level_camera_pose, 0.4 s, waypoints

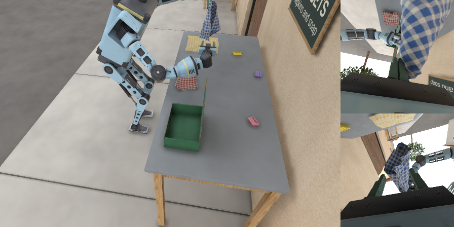R 260 766 1432, 17 -4 98, -99 0 17, 64. L 253 565 1546, -13 57 -81, 99 1 -16, 2. Base. Camera 973, 0 71 70, 100 0 0
R565691608517496598401500517064 L563641637487557419599501484002 B500500500

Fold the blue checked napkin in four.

R565692608515496599401500515064 L562642637485557419598501483006
